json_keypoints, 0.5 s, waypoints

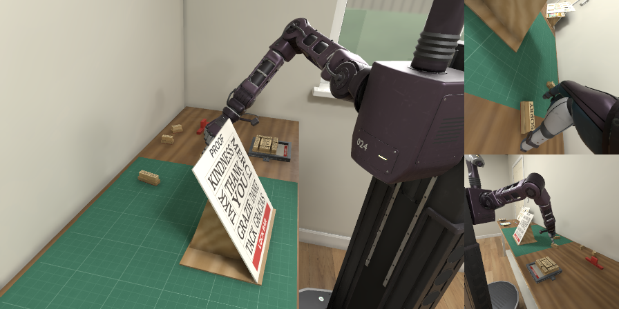R 345 -452 878, 19 -27 -94, 83 56 1, 55, tips 12 -7 104, 13 86 105, 5 36 62, -8 33 55, -18 33 50. Base. Camera 610 432 1363, -31 -82 -48, -94 32 7
{"arm": {"points": [321.6, -420.3, 991.2, 313.4, -473.4, 877.5, 376.0, -431.3, 878.4], "thumb": [12.5, -7.1, 104.3], "index": [12.6, 85.6, 105.0], "middle": [5.5, 36.2, 62.2], "ring": [-8.0, 33.4, 55.5], "little": [-18.0, 32.6, 49.9]}, "base": [0.0, 0.0, 0.000]}

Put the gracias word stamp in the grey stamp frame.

{"arm": {"points": [449.8, -389.0, 986.6, 411.7, -428.4, 873.4, 487.1, -430.3, 873.8], "thumb": [12.5, -7.0, 103.9], "index": [12.6, 85.7, 105.0], "middle": [5.4, 36.3, 61.7], "ring": [-8.1, 33.3, 55.4], "little": [-17.6, 32.4, 49.5]}}
